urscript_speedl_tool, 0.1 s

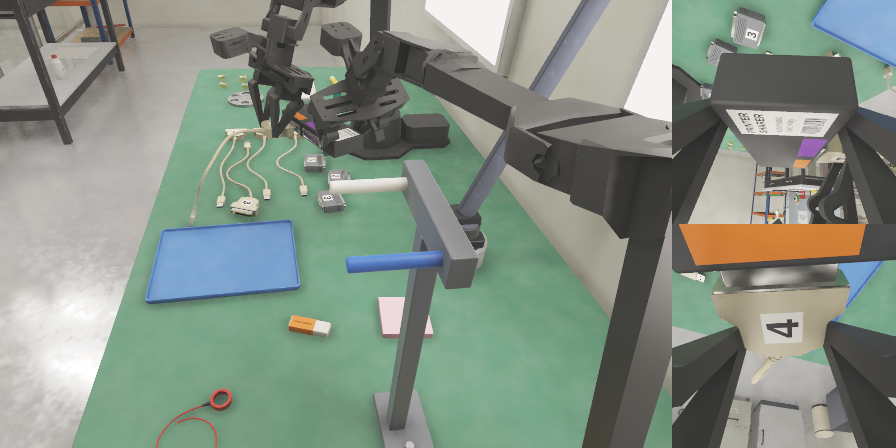R -107 330 704, -24 95 -18, 56 -1 -83, 41. L 11 325 660, -31 81 50, -85 0 -53, 57. Camera 552, 1 60 80, 100 -2 0

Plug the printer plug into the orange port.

speedl(in_tool([0.009, -0.003, 0.001, 0.00, 0.00, 0.00]), a=5) # right
rq_move(136) # right
speedl(in_tool([-0.003, -0.002, -0.002, 0.00, 0.00, 0.00]), a=5) # left
rq_move(74) # left
